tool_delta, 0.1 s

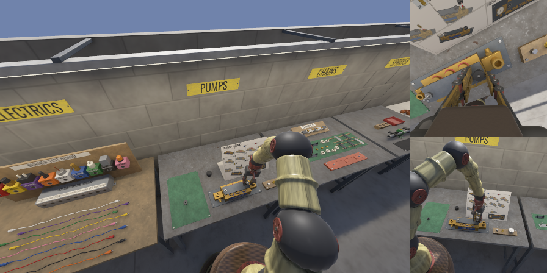R 316 951 501, 0 100 0, 99 0 -11, 37. Base. Camera 1058, 0 69 72, 100 0 0

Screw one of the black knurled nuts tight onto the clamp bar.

R500500500500500438500 B500500500
